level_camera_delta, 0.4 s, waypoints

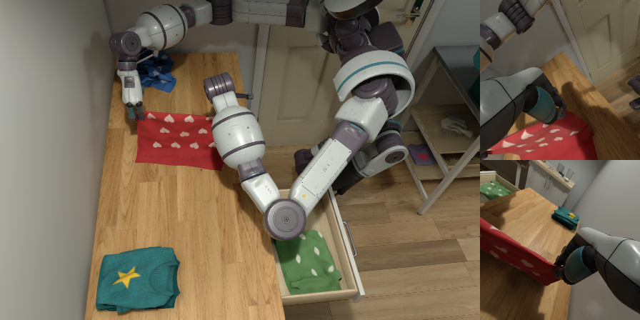R -310 1026 986, 0 100 0, 8 0 -100, 0, tips 22 46 153, 31 63 155, 7 61 153. L -9 1026 1016, 0 100 -1, 9 -1 -100, 0, tips 20 -46 153, 30 -60 154, 4 -58 153. Base. Camera 2019, 4 79 61, 100 -5 0

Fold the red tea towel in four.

R496532540500500500500t504535484i497476488m501492495 L496532539500500500500t506463484i498523489m503509495 B500500500
